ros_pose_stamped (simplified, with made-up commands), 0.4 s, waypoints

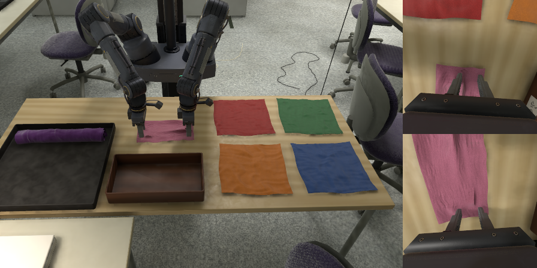R 545 -116 27, 0 0 -100, 100 0 0, 38. L 546 86 26, 0 0 -100, 100 -1 0, 36. Base. Camera 1567 88 927, -74 4 -67, 4 100 1
right_pose: {position: {x: 0.5452, y: -0.1161, z: 0.0271}, orientation: {x: -0.708, y: -0.706, z: 0.000, w: 0.002}}
right_gripper: {position: 0.0383}
left_pose: {position: {x: 0.5458, y: 0.0857, z: 0.0264}, orientation: {x: -0.709, y: -0.705, z: 0.000, w: 0.001}}
left_gripper: {position: 0.0362}
base: {forward: 0.0000, left: 0.0000, turn_left: 0.000}

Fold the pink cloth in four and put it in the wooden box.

right_pose: {position: {x: 0.5431, y: -0.1159, z: 0.0486}, orientation: {x: -0.714, y: -0.700, z: 0.000, w: 0.002}}
left_pose: {position: {x: 0.5459, y: 0.0841, z: 0.0478}, orientation: {x: -0.715, y: -0.699, z: -0.001, w: 0.001}}
base: {forward: -0.0002, left: -0.0001, turn_left: 0.000}
